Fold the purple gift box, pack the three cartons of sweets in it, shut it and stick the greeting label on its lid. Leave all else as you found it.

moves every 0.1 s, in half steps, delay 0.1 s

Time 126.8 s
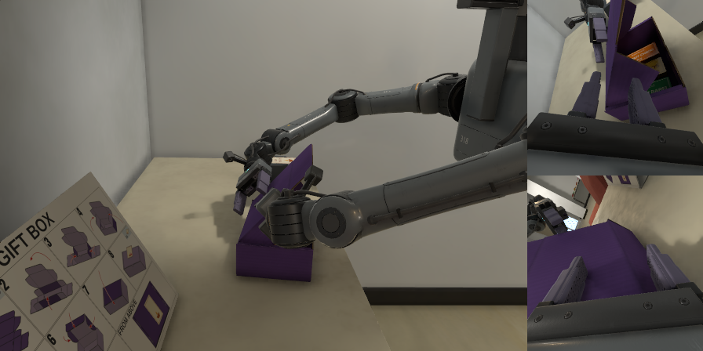C519 R493602490491527404437573527083e569555589 L509584440490535593575564484033e588529360

L538420498501452457494e586490445
L537420495501452457500e578482459
L534422496501452457494e568480469
L533434507502452460500e549482482
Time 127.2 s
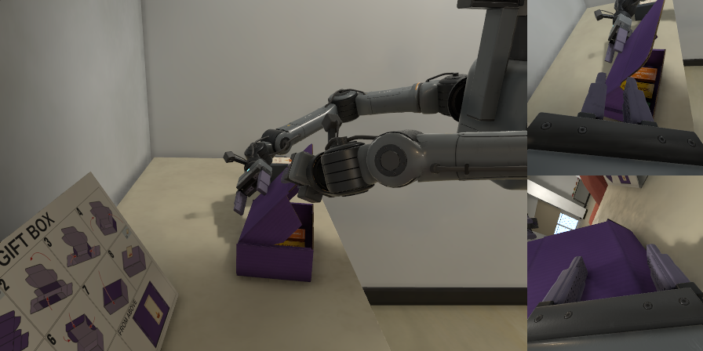C519 R494602490491527404438573527083e569555589 L517566440469541586592536517021e607525347

L533450523503452458495
L528472548503452458500
L525494569501452457496
L525508583501452457500
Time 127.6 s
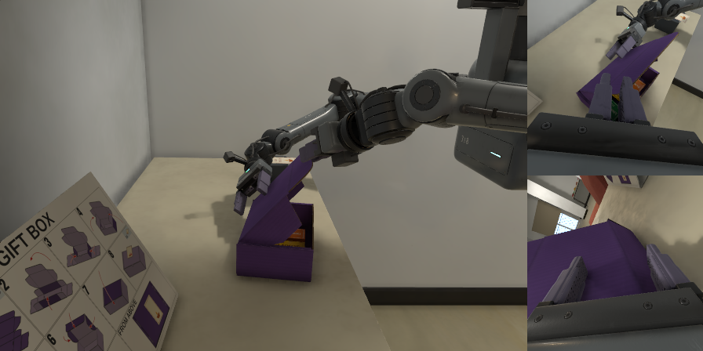C519 R494602490491527404438573527083e569555589 L523557447454552572586507551011e613520345

L524514589503450458500e428432563
L524516592503450458500e422422582
L527516591504452456496e421422600
L529516592504450456500e426426616
